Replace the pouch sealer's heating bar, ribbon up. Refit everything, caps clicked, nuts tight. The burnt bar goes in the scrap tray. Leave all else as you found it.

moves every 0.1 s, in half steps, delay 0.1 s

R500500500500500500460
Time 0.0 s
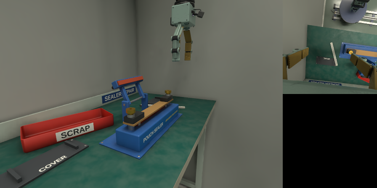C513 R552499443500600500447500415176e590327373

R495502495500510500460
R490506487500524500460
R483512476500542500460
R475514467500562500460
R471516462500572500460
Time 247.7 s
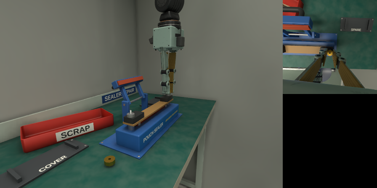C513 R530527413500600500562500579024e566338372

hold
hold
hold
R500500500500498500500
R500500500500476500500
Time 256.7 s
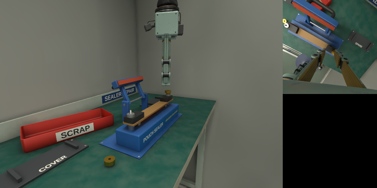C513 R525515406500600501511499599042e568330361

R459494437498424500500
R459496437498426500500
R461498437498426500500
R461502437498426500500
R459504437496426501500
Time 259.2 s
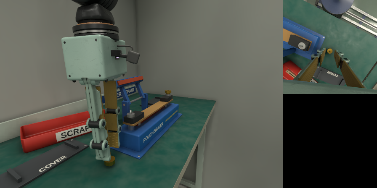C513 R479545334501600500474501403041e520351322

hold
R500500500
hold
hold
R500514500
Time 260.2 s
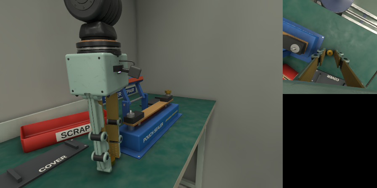C513 R479552334501600500474500404041e516355324

hold
hold
hold
R500500500500500500460
R500500500500500500460
R500500500500500500460
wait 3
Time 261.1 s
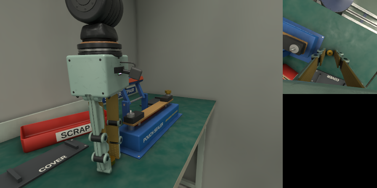C513 R479552334500600500474500404042e515356324

R500500500500500500466
hold
hold
hold
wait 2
R500480500
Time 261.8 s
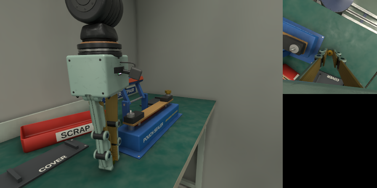C513 R479552334500600500474500404024e515356324

R500456502500498500500
R505426507500490500500
R508408515500478498500
R515402524500460498500
R521408535500446498500
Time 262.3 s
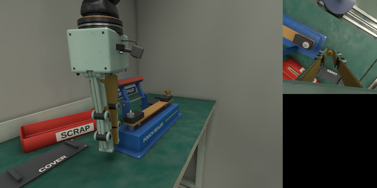C513 R480539336499600500482500402024e525345323

R526424543500436498500
R531438546500430498500
R531456548500426498500
R529470549502426498500
R526490543502434498500
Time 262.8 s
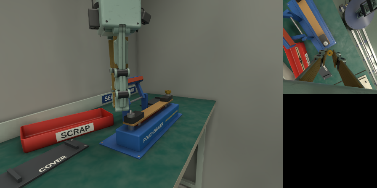C513 R487519346499600499540500408024e542332327

R523512535502446498500
R513528522502466498500
R505528507502486500500
R500516500
R502506500
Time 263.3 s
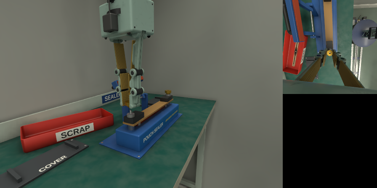C513 R492522354500600499573499432024e543333332

hold
hold
hold
R498506500
R498514500
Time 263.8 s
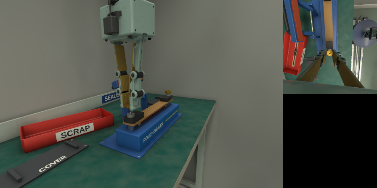C513 R492523354500600500573500432024e542333332

R500518500
R500514500
R500508500
R500502500500506500500
R500502500500534500500
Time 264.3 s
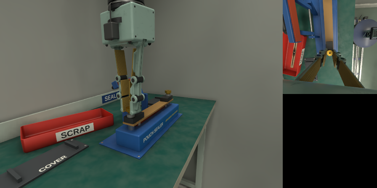C513 R492526354500600500573500432024e540335333

R498502500500564500500
R498502500500578500500
R500502500500582500500
R500502500500582500500
R500502500500582500500
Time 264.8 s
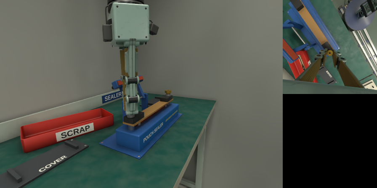C513 R492526354500600500520500402024e540335333

R500502500500582500500
R500502500500582500500
R500502500500582500500
R500502500500582500500
R500502500500582500500
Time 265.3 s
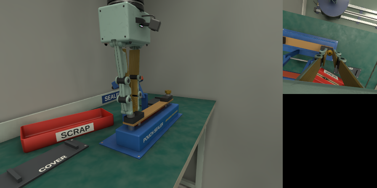C513 R492526354500600500448500415024e540336333

R500502500500582500500
R500502500500582500500
R500502500500582500500
R500502500500582500500
R500502500500582502500
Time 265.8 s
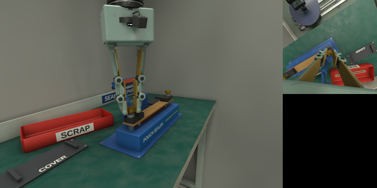C513 R492526354500600500403500474024e540336333

R500502500500582500500
R500502500498582500500
R500502500500582502500
R500502500500582500500
R500502500500582500500
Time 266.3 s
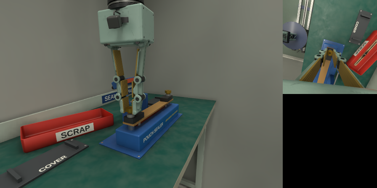C513 R492526354500600500412500548024e540336333

R500502500500582502500
R500502500500582500500
R500502500500580500500
R500502500500582500500
R500500500500582500500
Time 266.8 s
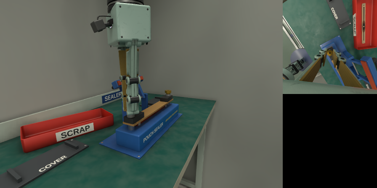C513 R492526354500600500469500595024e540336333

R500500500500582500500
R500500500500566502500
R500500500500534500500
hold
hold
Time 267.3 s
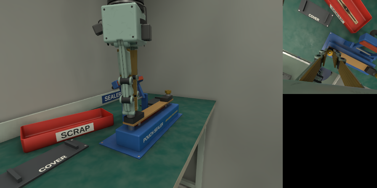C513 R492526354500600500522500597024e540336333

R500500500500500500511
hold
hold
hold
R500500500500496500500
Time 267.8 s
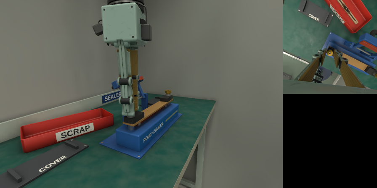C513 R492526354500600500522500597036e540336333

R500500500500468500500
R500500500500438500500
R500500500500422500500
R500500500500418500500
R500500500500418500500
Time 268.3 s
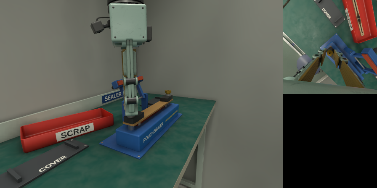C513 R492526354500600500477500597036e540336333

R500500500500418500500
R498500500500418500500
R498500500500418500500
R500500500500418500500
R502500500500420500500
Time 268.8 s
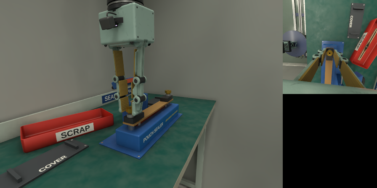C513 R492526354500600500416500554036e540336333

R500500500500420500500
R500500500500418500500
R500500500500418500500
R500500500500420500500
R500500500500420500500
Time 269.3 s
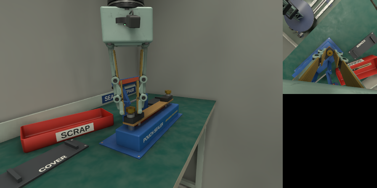C513 R492526354500600500402500481036e540336333

R500500500500418500500
R500500500500418500500
R500500500500418500500
R500500500500418500500
R500500500500420500500
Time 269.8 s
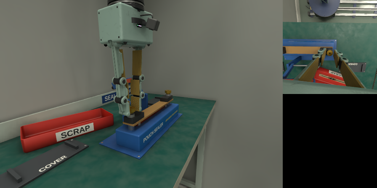C513 R492526354500600500443500418036e540336333

R500500500500420500500
R500500500500418500500
R500500500500418500500
R500500500500418500500
R500500500500418500500
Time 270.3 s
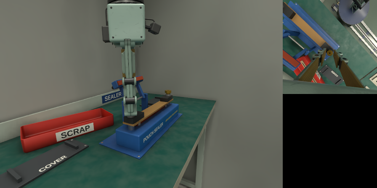C513 R492526354500600500515500401036e540336333

R500500500500418500500
R500500500500420500500
R500500500500420500500
R500498500500418500500
R500500500500418500500
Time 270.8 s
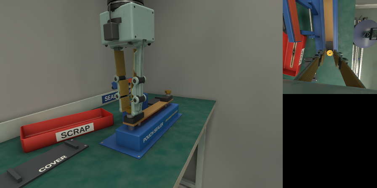C513 R492526354500600500579500439036e540336333

R500500500500420500500
R500500500500418500500
R500500500500418500500
R500500500500418502500
R500500500500420500500
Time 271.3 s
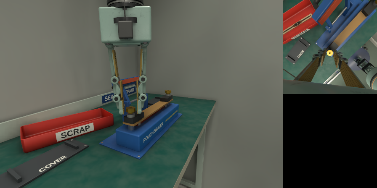C513 R492526354500600500599500511036e540336333

R500498500500422500500
R498500500500450500500
R500500500500480500500
hold
hold
